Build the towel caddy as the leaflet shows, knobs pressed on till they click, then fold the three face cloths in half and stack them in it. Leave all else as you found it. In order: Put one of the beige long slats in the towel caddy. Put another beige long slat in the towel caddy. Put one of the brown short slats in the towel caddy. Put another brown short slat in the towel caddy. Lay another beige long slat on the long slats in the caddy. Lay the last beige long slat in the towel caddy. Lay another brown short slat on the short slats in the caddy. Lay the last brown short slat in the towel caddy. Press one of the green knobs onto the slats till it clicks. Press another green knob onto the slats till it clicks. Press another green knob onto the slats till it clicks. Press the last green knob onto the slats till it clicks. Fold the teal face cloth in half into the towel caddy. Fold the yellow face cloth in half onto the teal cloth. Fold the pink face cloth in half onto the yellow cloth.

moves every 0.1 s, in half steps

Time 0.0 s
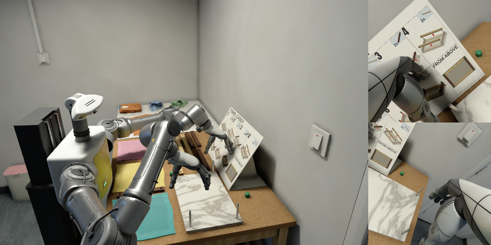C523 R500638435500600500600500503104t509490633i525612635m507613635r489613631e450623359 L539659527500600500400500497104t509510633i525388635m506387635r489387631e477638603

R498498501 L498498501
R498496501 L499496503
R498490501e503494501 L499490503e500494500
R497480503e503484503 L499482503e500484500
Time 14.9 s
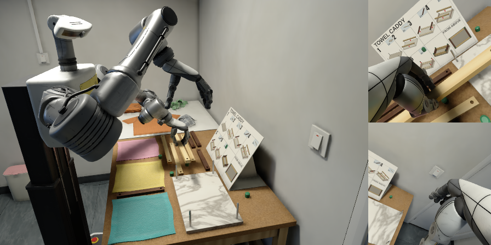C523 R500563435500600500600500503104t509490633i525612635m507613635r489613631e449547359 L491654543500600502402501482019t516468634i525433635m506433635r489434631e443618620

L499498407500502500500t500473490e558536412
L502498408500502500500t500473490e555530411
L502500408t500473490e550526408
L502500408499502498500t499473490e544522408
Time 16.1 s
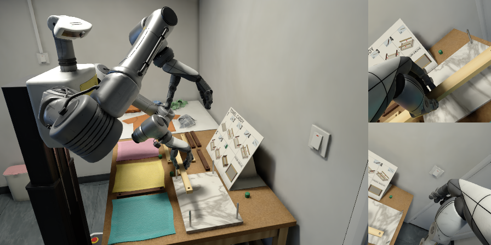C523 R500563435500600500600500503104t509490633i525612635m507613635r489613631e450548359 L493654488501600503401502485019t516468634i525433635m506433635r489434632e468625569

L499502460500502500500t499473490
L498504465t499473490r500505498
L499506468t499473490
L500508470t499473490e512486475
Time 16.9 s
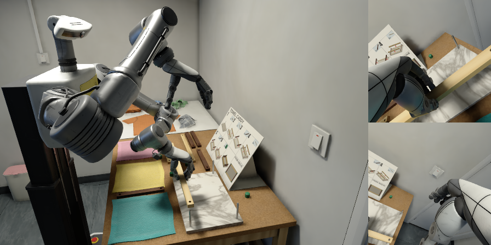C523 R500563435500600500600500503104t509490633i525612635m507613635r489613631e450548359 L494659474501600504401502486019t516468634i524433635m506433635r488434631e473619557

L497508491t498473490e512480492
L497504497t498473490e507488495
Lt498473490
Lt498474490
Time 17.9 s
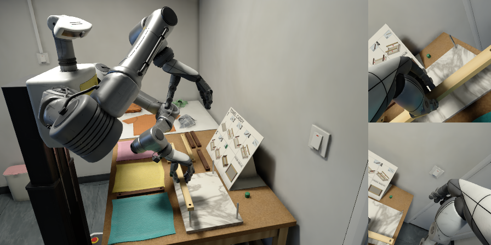C523 R500563435500600500600500503104t509490633i525612635m507613635r489613631e450547359 L494660473501600503401502486019t516468634i524433635m506433635r488434631e475616556

Lt497474491
Lt497474491
Lt497474490
L498498501t497474490
L497502499t497474490e507488495
L497506499t497474490e511482494
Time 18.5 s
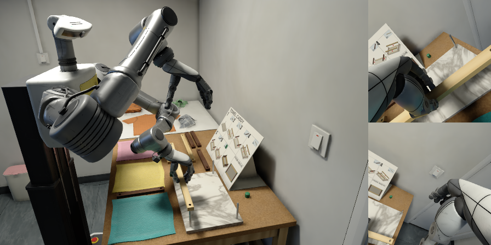C523 R500563435500600500600500503104t509490633i525612635m507613635r489613631e450547359 L494661473501600503401501486019t516468634i524433635m506433635r488434631e475616556

L498506501502500499500t497474491e513480495
L499506503t497474491e511482496
L498508501t497474491e509482497
L498510501t497474490e508484497
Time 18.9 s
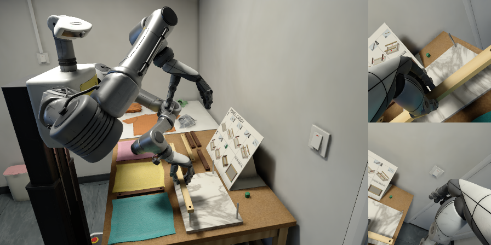C523 R500563435500600500600500503104t509490633i525612635m507613635r489613631e450547359 L494663473501600504401502486019t516468634i524433635m506433635r488434631e478612555

L497510503t497474490e508484499
L497510503t496474490e506488500
L498510501t496474490e504496499
L498510501t496474491
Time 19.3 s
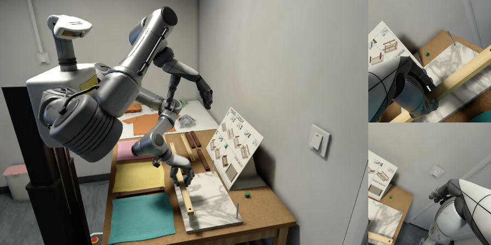C523 R500563435500600500600500503104t509490633i525612635m507613635r489613631e450547359 L494665472501600504401502486019t516468634i524433635m506433635r488434631e479610555

L499508503t496474491
L499506503t496474491
Lt496474490i499514495
Lt496474490
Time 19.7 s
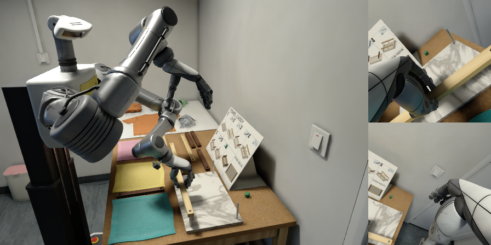C523 R500563435500600500600500503104t509490633i525612635m507613635r489613631e450548359 L494667473501600504401502486019t516468634i525433635m506433634r488435631e478611555

Lt496474490
Lt496474490
L496500501t496474491m500508496
L497506503t496474491
L499512503t496474491
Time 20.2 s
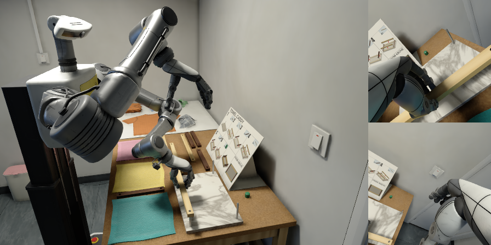C523 R500563435500600500600500503104t509490633i525612635m507613635r489613631e450548359 L494667473501600504401502486019t516468634i525433635m506433634r488435631e478611555

L499516503t496474491
L496520501t496474491
L496524501t496473491
L499526503t495474491
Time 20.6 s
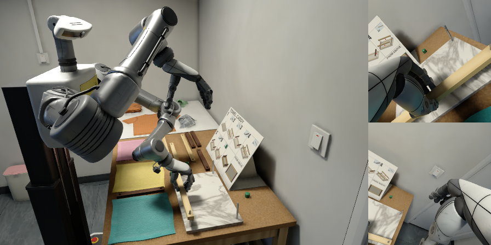C523 R500563435500600500600500503104t509490633i525612635m507613635r489613631e450548359 L494672473501600504401502486019t516468634i525433635m506434634r488435631e477613555

L499526503t495474491
L496526501t495473490e495506498
L496526501t495473490e495506498
L498522501497500499500t495474490e495506498
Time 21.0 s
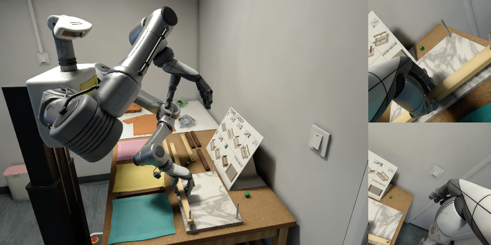C523 R500563435500600500600500503104t509490633i525612635m507613635r489613631e450547359 L494678473501600504401502486019t516468634i525433635m506433634r488435631e476615555

L499518503t495474490
L497514503t495474490
L496510501t495474491
L498506501t495474491
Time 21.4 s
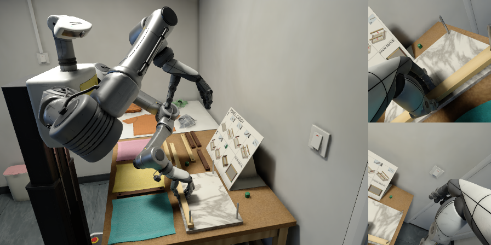C523 R500563435500600500600500503104t509490633i525612635m507613635r489613631e450547359 L494682473501600503401502486019t516468634i525433635m506433634r488435631e475617555

Lt495474491
Lt495474491
Lt495473491
Lt495473491
L497498503500500500500t497486496i499507498m500504498r500502499
Lt500500499i500501500m500501500r500501500
